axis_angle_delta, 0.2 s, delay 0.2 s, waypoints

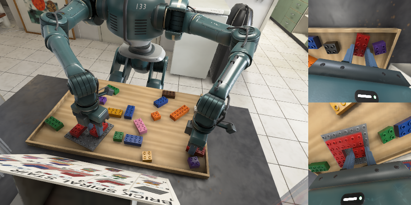R 556 35 41, -1 1 -100, 18 98 1, 31. L 510 390 29, -1 0 -100, 99 -13 -1, 31. Base. Camera 872 296 549, -71 -13 -69, -25 96 8

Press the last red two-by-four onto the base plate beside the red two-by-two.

right position: 0.0 0.0 -0.7; rotation: -0.42 -0.65 0.64 0.6; gripper: 1.8
left position: 0.0 0.0 -0.1; rotation: 0.06 -0.99 -0.09 0.1; gripper: 1.8
base: 0.0 0.0 0.0
